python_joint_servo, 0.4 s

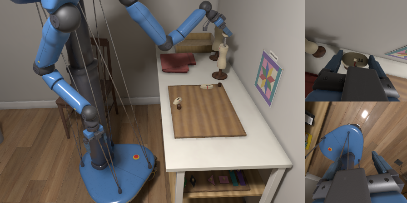R joints 3 -48 108 0 -60 13, 91 -215 732, 0 0 -100, -27 -96 0, 94. L joints 52 29 101 13 -86 -14, 500 684 1135, 59 40 -70, 56 -83 0, 80. Torso joints 753. Base. Camera 828 -870 1683, -41 70 -58, 88 48 -3
right.servo_j([0.048, -0.838, 1.884, 0.000, -1.047, 0.223])
right.gripper.move(0.094)
left.servo_j([0.914, 0.509, 1.756, 0.222, -1.503, -0.242])
left.gripper.move(0.080)
torso.move(0.753)
base.move(0.000, 0.000, 0.000)

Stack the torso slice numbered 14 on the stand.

right.servo_j([0.140, -0.834, 1.882, 0.002, -1.050, 0.130])
left.servo_j([0.909, 0.508, 1.760, 0.217, -1.504, -0.239])
left.gripper.move(0.078)
base.move(-0.013, 0.014, 0.001)
